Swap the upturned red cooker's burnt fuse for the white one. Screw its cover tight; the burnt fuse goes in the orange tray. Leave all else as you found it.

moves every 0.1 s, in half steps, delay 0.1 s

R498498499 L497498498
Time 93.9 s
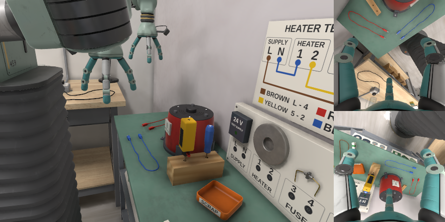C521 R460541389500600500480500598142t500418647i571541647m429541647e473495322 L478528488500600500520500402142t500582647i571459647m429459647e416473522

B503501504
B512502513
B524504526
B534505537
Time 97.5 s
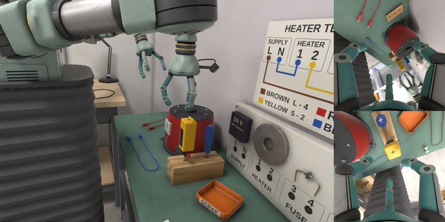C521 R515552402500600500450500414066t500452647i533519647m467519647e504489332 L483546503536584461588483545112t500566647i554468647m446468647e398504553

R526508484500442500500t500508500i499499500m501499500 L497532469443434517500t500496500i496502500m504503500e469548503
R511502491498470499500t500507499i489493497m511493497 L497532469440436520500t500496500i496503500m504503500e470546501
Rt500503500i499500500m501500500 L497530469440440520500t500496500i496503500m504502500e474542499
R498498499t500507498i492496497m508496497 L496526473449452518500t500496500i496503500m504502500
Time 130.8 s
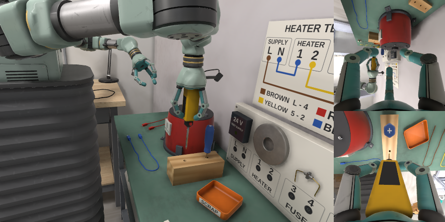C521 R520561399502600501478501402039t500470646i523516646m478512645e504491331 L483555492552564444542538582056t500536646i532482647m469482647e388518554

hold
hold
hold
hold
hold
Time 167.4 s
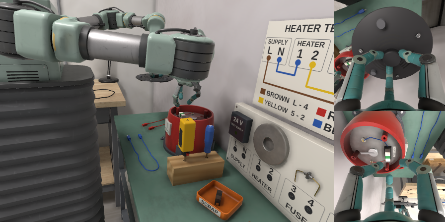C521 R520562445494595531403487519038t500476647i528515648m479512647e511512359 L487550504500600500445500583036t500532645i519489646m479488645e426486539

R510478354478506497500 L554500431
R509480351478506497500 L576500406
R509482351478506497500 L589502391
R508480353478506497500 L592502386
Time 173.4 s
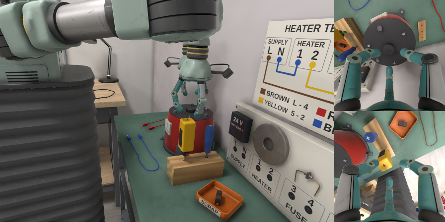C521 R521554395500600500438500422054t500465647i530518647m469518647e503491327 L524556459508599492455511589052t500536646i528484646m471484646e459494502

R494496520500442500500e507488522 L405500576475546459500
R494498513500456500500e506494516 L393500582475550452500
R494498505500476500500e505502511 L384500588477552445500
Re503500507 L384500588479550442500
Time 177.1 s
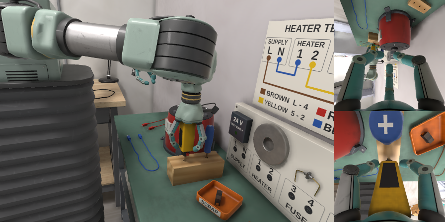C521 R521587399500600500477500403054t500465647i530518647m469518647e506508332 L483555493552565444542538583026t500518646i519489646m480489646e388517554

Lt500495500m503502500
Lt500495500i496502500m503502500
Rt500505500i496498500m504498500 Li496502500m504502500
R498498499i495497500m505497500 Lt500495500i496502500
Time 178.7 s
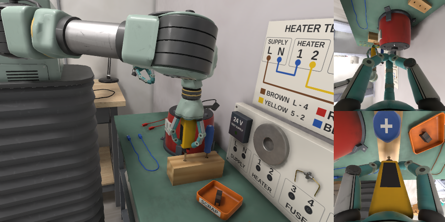C521 R520582399500600501477501403041t500471646i524516646m477513646e505505332 L484555492551564443542539582000t500506648i507495648m492496648e388517554

R492374504 L524476400482534495500i493505496
R483372515499504502500 L530474378474540492500
R468378529499506502500i465476475 L531472369471540490500t500495498
R449392547499508502500 L531472366469538486500
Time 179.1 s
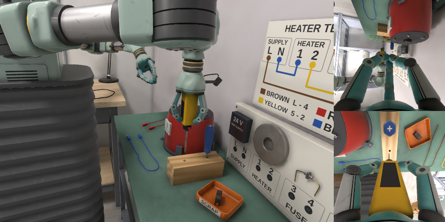C521 R519560400500600501477501403041t500471646i524516646m477513646e504493331 L488551475541556428558545568000t500506647i507496648m492496647e401522550

R431408562499510502500e508440563 L531470366468536483500i493504497
R423422571498512503500e510450574 L528472369466534482500
R424430569498512503500 L527476378466530482500t500496497i494504496
R438446555498510503500 L521480405471522485500
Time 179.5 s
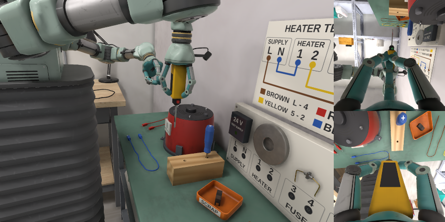C521 R509543410499600500471500404041t500471646i524516646m477513646e506482340 L493546449525536410576550541000t500506647i507496648m492496647e419533540

R457462538499508502500i466475475m534481477 L513484434481514489500i494503496
R477478520 L505490465490506493500
hold
Lt500496498
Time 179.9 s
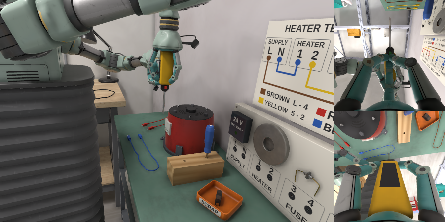C521 R500536419498600499466498406041t500471646i525515646m477514646e506478349 L496543435516521404583549525000t500506647i506496647m492496646e428541530

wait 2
Lm504502498
L497498501i495503497
hold
L496498502t500497498i495502497
hold
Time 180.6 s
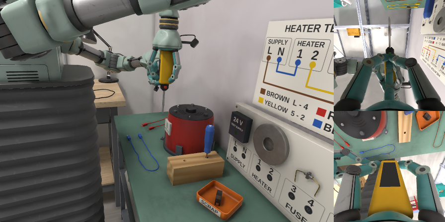C521 R500535419497600499466498406041t500471646i525515646m478514646e506478350 L496543435517521404584549525000t500506647i507496647m492496646e428542530

hold
hold
L502496487
L506494473
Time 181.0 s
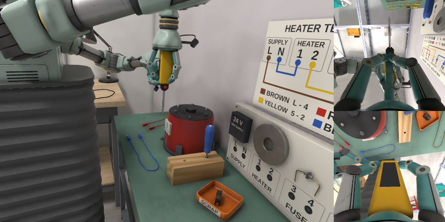C521 R500535419497600499466498406041t500471646i525515646m478514646e506478349 L496543435517521404584549525000t500506646i506495647m492496646e428542530

L506494466
L505494467
L502496472
L501498477
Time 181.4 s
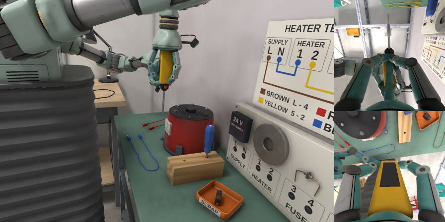C521 R500536419497600499466498406041t500471646i525515646m478514646e506478349 L498542430517521404584549525000t500506646i507495647m492496646e431542527

Ri465474474
Rm532480478 L497498493t500494497i492504496m507504496
L494496515t500493497i491505495m508504496
R496496502500502500500 L489496538502498501500t500492496i489506494m509505495
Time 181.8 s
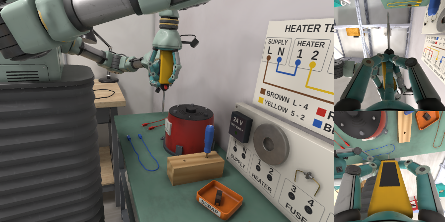C521 R500535419498600499466498406041t500470646i525515646m478514646e506478349 L498542428517521404584549525000t500506646i506495647m493496646e433542526

R502496516500512500500 L481500574505496503500t500491496i488507493m510506494
R508496534498526499500 L473504600510492507500t500490495i487508492m511506493
R519494568498550499500 L467510620519484511500t500489495i486509492m512507493
R528494601499574497500 L465516626527478514500t500492496i489507494m509505495
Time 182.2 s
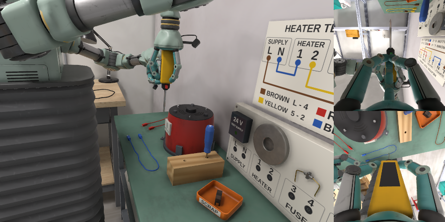C521 R502536423497600499456498410041t500470646i525515646m478514646e507478352 L495543442520525405581550530000t500505646i506495647m493496646e426540533

R535494626499592497500 L465520626532472517500t500497498i495503497m504502498
R540496636499600497500 L464524623534466518500i495503497
R543496636499602497500 L463524622533462515500m504502498
R542496630499600497500 L462524619533460512500m504502498
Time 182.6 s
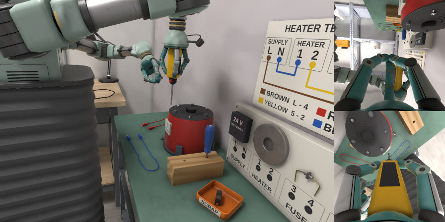C521 R509535446498600499414498450041t500470646i525515646m478514646e508479373 L490548466533546418567549555000t500506647i506495647m493496647e410529546

R534498610502586497500 L464524613529460510500i495503497
R526500583502568497500m531480479 L469522602526462508500
R515504546502540497500 L477516576518470505500
R506510516501518498500 L483510549512478503500
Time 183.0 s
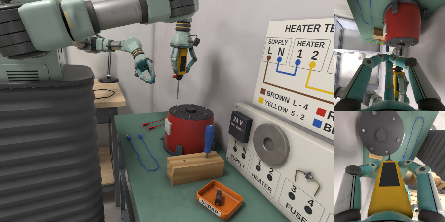C521 R515536466498600500400498500041t500470646i525515646m478513646e503481395 L484554488548562438548541578000t500506647i506495647m493496647e393520553

R503512499 L493502522
R502510494 L497498505t500497498
hold
hold
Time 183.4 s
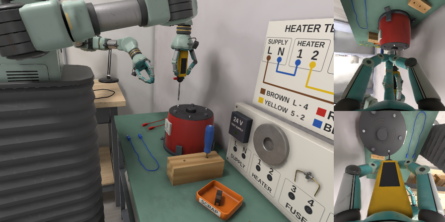C521 R516539467499600500400499504041t500470646i525515646m478513646e503483398 L483555493552564444542539582000t500506646i506495647m493496647e388518554

hold
Li495502497
hold
hold
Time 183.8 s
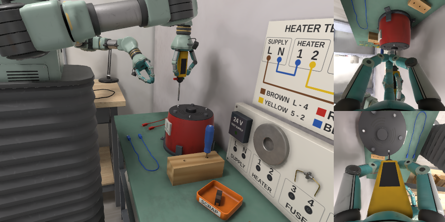C521 R516539468499600500400499504041t500470646i525515646m478513646e503484398 L483555493552564443542539582000t500507646i506495647m493496647e387518554

R497496493 L500496493
hold
Rt501531485i465475473m530480480
hold
L498498496
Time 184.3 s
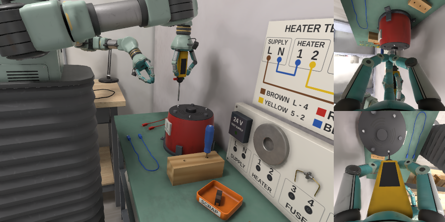C521 R516539467499600500400499503041t500470646i525515646m477513646e503484397 L483555493552564443542539582000t500506646i506495647m493496647e388518554

hold
hold
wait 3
R498506496
R498516496
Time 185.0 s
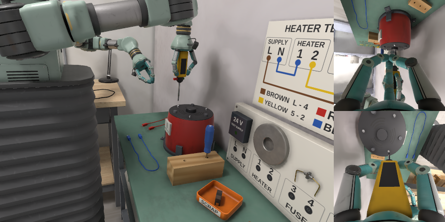C521 R516539467499600500400499504041t500470646i525515646m477513646e503484397 L483555493552564443542539582000t500506646i506495647m493496647e388518554

R498522496
R499522494501500498500
R499518494
R498516496
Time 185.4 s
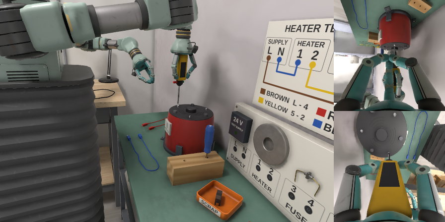C521 R516543467499600500400499503041t500470646i525515646m477513646e504486397 L483555493552564443542539582000t500506646i506495647m493496647e388518554

R497514498t501531485i465474473m530481481
R498512496 L498496496
R498514496
Rt501530485i466474474m529481481
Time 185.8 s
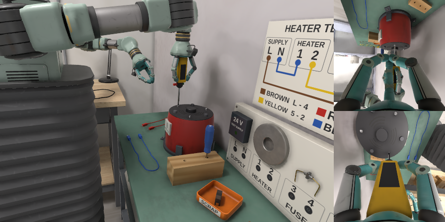C521 R516545467500600501400500503041t500470646i525515646m477513646e504488397 L483555493552564443542539582000t500506646i506495647m493496647e388518554

hold
hold
R498514496
hold
